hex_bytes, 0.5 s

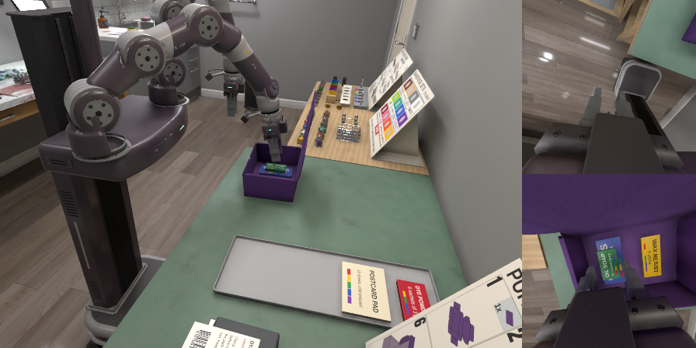R 77 502 982, 22 98 -3, -16 1 -99, 49. L -91 450 1228, 0 100 -1, -12 -1 -99, 28. Base. Camera 574, 2 51 86, 100 -5 0

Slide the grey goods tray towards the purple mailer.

84BC9F6147F17A88037AA800800800800800800B30800800800
